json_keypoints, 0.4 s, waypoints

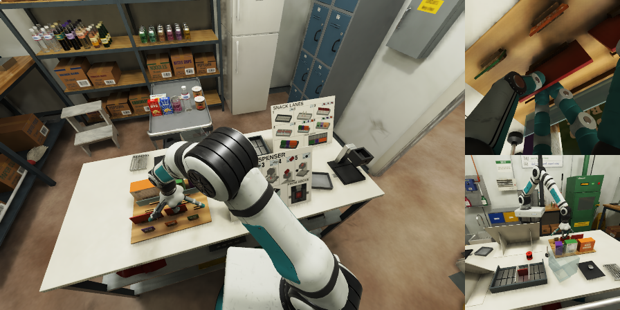R 364 468 77, 0 0 -100, 94 34 0, 4, tips 0 -9 148, 113 -37 129, 7 8 150, -7 8 149, -113 -36 129. Base. Camera 19 195 854, 65 4 -76, 7 -100 0
{"arm": {"points": [363.7, 467.7, 196.8, 352.3, 464.3, 76.8, 374.8, 472.3, 76.8], "thumb": [0.0, -8.7, 147.8], "index": [112.6, -36.8, 129.3], "middle": [6.6, 8.2, 149.6], "ring": [-6.6, 8.3, 149.0], "little": [-112.6, -36.4, 129.2]}, "base": [0.0, 0.0, 0.000]}

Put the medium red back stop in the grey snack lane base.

{"arm": {"points": [363.7, 467.7, 196.1, 352.8, 464.3, 76.1, 374.1, 472.0, 76.1], "thumb": [0.0, 10.8, 133.2], "index": [105.6, -34.4, 135.2], "middle": [-5.5, -7.4, 135.3], "ring": [5.1, -7.1, 134.9], "little": [-106.6, -34.4, 134.2]}, "base": [0.2, -0.1, 0.000]}
